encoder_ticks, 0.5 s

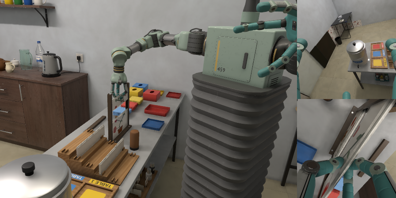R joints 94 106 -112 109 -123 87 -141, 236 -591 243, 1 -1 -100, 49 -87 1, 3, tips 0 -13 145, 5 6 143, -4 6 144. L joints 59 59 -4 140 -122 93 -77, 422 210 656, 74 -61 -29, -59 -79 15, 142, tips 0 82 147, 71 -41 147, -71 -41 147. Torso joints 496. Base. Camera 957 450 694, -64 -69 -34, -75 66 4
3121,3257,771,3286,646,3034,448,3,0,-13,145,5,6,143,-4,6,144,2720,2715,2008,3646,655,3109,1174,142,0,82,147,71,-41,147,-71,-41,147,496,0,0,2048

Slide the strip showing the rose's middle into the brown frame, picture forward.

3129,3201,596,3227,690,2823,543,47,0,23,117,-30,-17,101,32,-18,98,2718,2715,2009,3647,656,3109,1174,142,0,82,147,71,-41,147,-71,-41,147,497,0,0,2048
